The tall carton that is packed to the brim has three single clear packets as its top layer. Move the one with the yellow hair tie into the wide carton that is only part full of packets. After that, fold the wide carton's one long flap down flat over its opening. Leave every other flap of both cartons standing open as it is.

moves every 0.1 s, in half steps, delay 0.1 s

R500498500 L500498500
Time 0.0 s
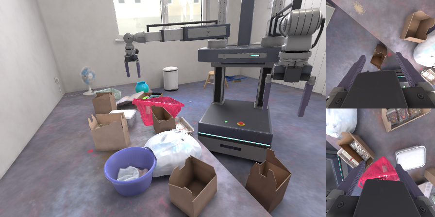C523 R444563540500600500411500545080e469500545 L586563367500600500411500545080e597500389

R491498495500504500500
R475498487499512502500
R455498478498522504500
R439498470498530508493
R430496465496534512500
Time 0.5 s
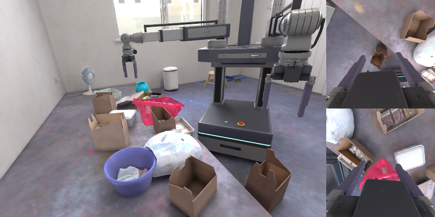C523 R438563538499600499416499554076e465500544 L586563367500600500411500545080e597500389

R428496464494534515492
R430494465493532517500
R429492467494532520492
R431490468494532520500
R431490468492532519492
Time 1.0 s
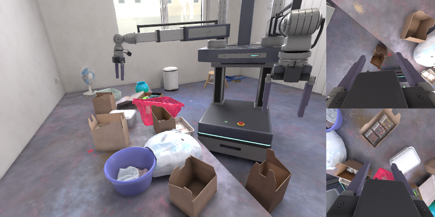C523 R420562529485599498435492575057e455500537 L586563367500600500411500545080e597500389

R431488468492532519500
R429486467492532519491
R429486467492532516500
R427488466491532513500
R426490465490534510500
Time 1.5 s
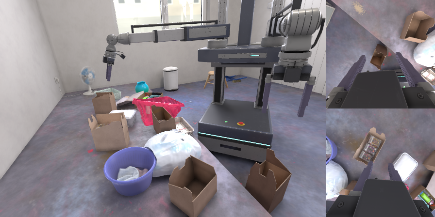C523 R402560521470595498459490591040e447500530 L586563367500600500411500545080e597500389

R427492463489536508500
R425494462489536503500
R425496462488534501500
R434496467490530502500
R451496476493524501500
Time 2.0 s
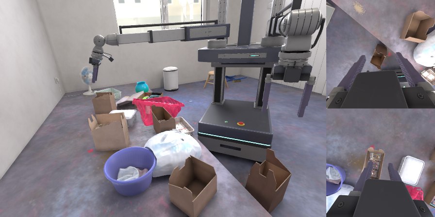C523 R384560512466594499488497599040e431500521 L586563367500600500411500545080e597500389

R473496486495514502500
R489496494
hold
R502496501500500500500
hold
R503496499
R508496489
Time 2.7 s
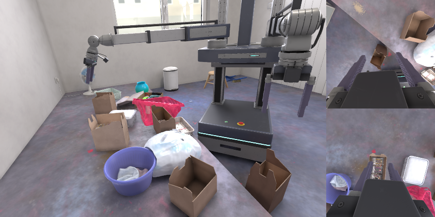C523 R378560510466594499497500600040e424500518 L586563367500600500411500545080e597500389

R515496481
R514496482
hold
hold
hold
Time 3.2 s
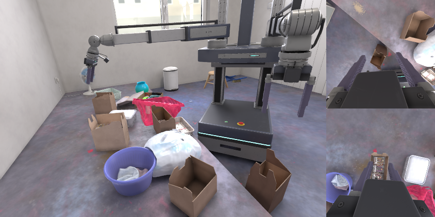C523 R380559507466594499497500600040e426500515 L586563367500600500411500545080e597500389

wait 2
R502498501 L502500501
R502504501e500508500 L502506501e502508501
R500514500e500518500 L502516501e500518500
R500524500e500528500 L503526499e500528500
R500532500e500536500 L503534499e500536500
R502540501e500542500 L502542501e500542500
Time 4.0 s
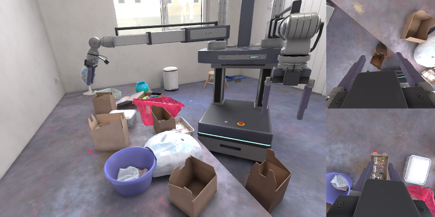C523 R380562507466594499497500600040e426503515 L586566367500600500411500545080e597503389

R502548501e497546501 L500550500e500546500
R502556501e493548501 L500558500e500548500
R502558501e493550501 L500560500e500550500
R502556501e496548500 L502560501e500548500
R503556499e498548499 L502560501e500548500
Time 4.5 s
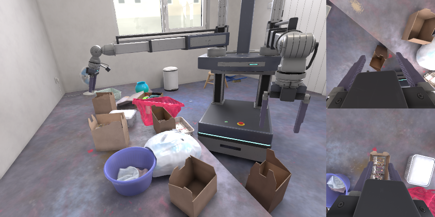C523 R380574507467594499497500600040e425515515 L586578367500600500411500545080e597515389

R501556498e498548499 L502560501e500548500
R501554498e498548499 L500558500e500548500
R500558500e497548501 L500562500e500548500
R502556501e497548501 L500562500e500548500
R502558501e497548501 L502562501e500548500
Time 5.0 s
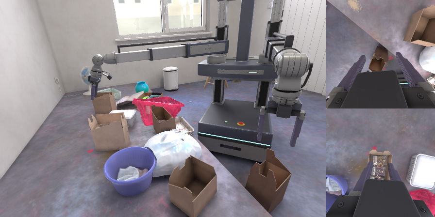C523 R380587507467595499497500600040e425527515 L586590367500600500411500545080e597527389

R502558501e500548500 L502562501e500548500
R500554500e500548500 L502558501e500548500
R500554500e500548500 L501558498e500548500
R502556501e500548500 L501562498e500548500
R502556501e498548499 L502562501e500548500
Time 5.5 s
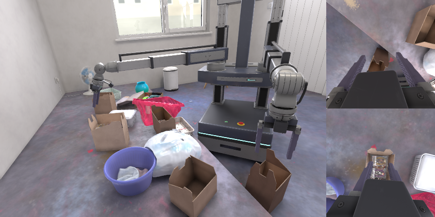C523 R380599507467594499497500600040e425540515 L586603367500600500411500545080e597540389

R502556501e500548500 L502560501e502548501
R500554500e500548500 L502558501e500548500
R500556500e498548499 L500560500e500548500
R500556500e498548499 L500560500e500548500
R502556501e500548500 L500560500e500548500
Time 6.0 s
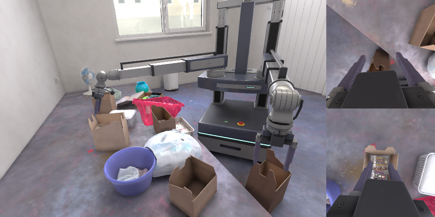C523 R380612507467595499497500600040e425552515 L586615367500600500411500545080e597552389

R502556501e500548500 L500560500e500548500
R500554500e500548500 L502560501e500548500
R500556500e498548499 L502560501e500548500
R501554498e500548500 L502558501e500548500
R503548499e504548500 L500552500e500548500
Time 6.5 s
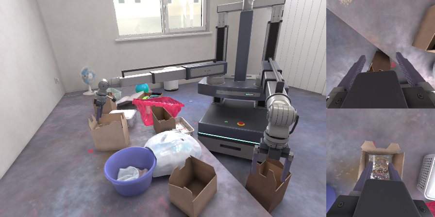C523 R380624507467594499497500600040e425565515 L586628367500600500411500545080e597565389

R503540499e509546500 L500544500e500546500
R502528501e506534501 L500532500e500534500
R500514500e502518501 L500516500e500518500
hold
hold
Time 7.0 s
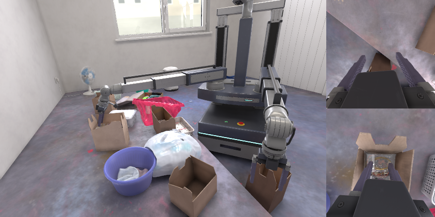C523 R381634507466594499497500600040e426575515 L586637367500600500411500545080e597575389

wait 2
R500498500 L502500501
R500500500 L502502501
R500502500 L500504500
R502502501 L501504498
R502504501 L500506500
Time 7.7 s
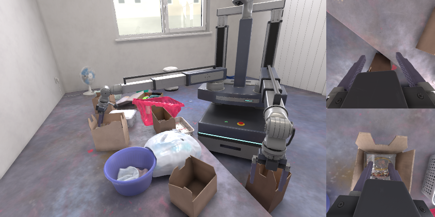C523 R380634507466594499497500600040e426575515 L586638367500600500411500545080e597575389

R500506500 L502506501
R500506500 L500508500
R500506500 L500508500
R502506501 L500508500
R500506500 L502508501
